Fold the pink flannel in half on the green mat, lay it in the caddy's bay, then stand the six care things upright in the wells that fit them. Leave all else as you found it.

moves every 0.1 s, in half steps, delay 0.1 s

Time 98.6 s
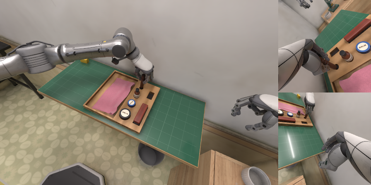C552 R598593298500600500473500596039t514523634i526578636m507579635r489543571e555548205 L515620367508598517409500541010t516465634i527439636m507439635r489453560e405585352

Lt501481494
Lt501481494
Lt501481494
L496498499t501481494i496515494
Lt501481494
Lt501481494
Lt501481494
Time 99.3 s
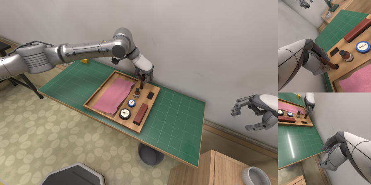C552 R598593298500600500473500596039t514523634i526578636m507579635r489543571e555548205 L515621367508598517409500541010t516465634i527439636m507439635r489453560e405585352

L496500499496500499500t502481494
L494504497492500500500t502481494m499505498
L494508497t502481494
L496510499t502481494
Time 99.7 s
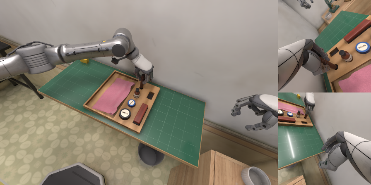C552 R598593298500600500473500596039t514523634i526578636m507579635r489543571e555548205 L515621367508599514409502541010t516465634i527439636m507439635r489453560e405585352

L496510499t502481494m500505498
L497508497t502481494
L499508499t502481494
L497510500t502481494i495516494
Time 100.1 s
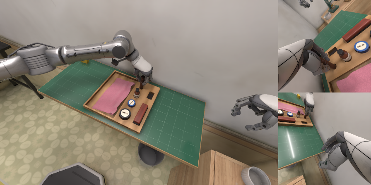C552 R598593298500600500473500596039t514523634i526578636m507579635r489543571e555548205 L515624367508599513409502541010t516465634i527439636m506440635r489453560e405587352

L496510499t502481494
L497508497t502481494
Lt502481494i496516493
Lt502481494
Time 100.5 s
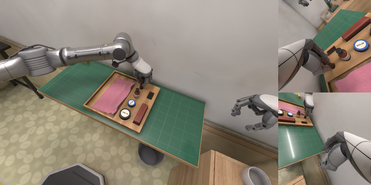C552 R598593298500600500473500596039t514523634i526578636m507579635r489543571e555548205 L515626367508599513409502541010t516465634i526438636m507440635r489453560e405588351

Lt501481494m500504498
Lt501481494
Lt501487497i498511496m500503499
L496496499t500497499i500503499m500501500
